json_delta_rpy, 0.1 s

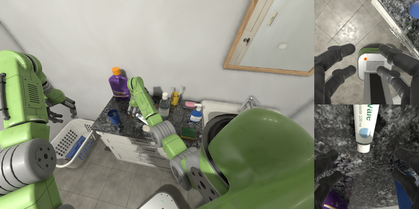R 642 -225 898, 16 5 -99, -49 87 -4, 79, tips 18 -47 147, 18 47 147, -18 47 147, -18 -47 147. L 622 124 1097, 0 0 -100, 0 -100 0, 32, tips 18 24 147, 18 -24 146, -18 -24 146, -18 24 146. Camera 103 -46 1518, 58 -39 -71, -56 -83 0

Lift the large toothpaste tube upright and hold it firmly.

{"right": {"position": {"x": -6.3, "y": -5.6, "z": 1.9}, "rotation": {"roll": -0.1, "pitch": 0.8, "yaw": -1.6}, "grip": 0.64}}
